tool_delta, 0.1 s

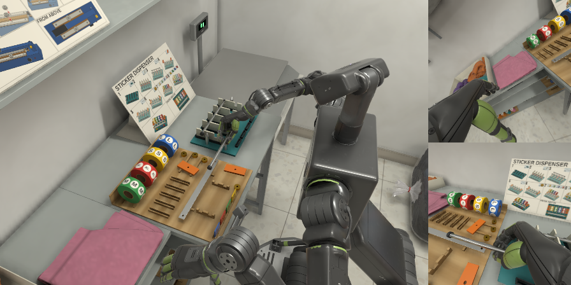R 47 919 1005, -22 84 -50, -92 0 40, 4, tips 15 37 124, 23 58 125, 6 53 125, -10 42 56, -22 41 51. L -48 772 378, 1 100 0, 95 -1 -31, 96, tips 15 12 123, 21 -106 124, 4 -106 125, -13 -107 122, -28 -104 102. Base. Camera 1792, 0 68 73, 100 0 0

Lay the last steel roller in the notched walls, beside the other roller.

R466515472500499500496t502513496i499493498m500496498r500500500l501500500 L500500500500500500500 B500500500
